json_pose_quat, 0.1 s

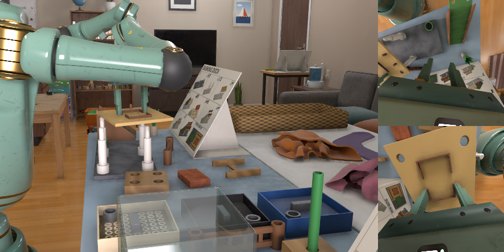R 424 -58 168, 2 0 -100, -100 7 -2, 64. L 515 178 240, 0 -1 -100, 74 67 0, 40. Base. Camera -1 -1081 360, 50 84 -21, 86 -51 0
{"right": {"position": [0.424, -0.058, 0.168], "rotation": [0.007, -0.682, 0.732, -0.004], "gripper": 0.064}, "left": {"position": [0.515, 0.178, 0.240], "rotation": [0.004, 0.406, 0.914, -0.003], "gripper": 0.040}, "base": [0.000, 0.000, 0.000]}

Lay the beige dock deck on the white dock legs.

{"right": {"position": [0.408, -0.046, 0.169], "rotation": [0.004, -0.605, 0.796, -0.001], "gripper": 0.054}, "left": {"position": [0.515, 0.178, 0.241]}}
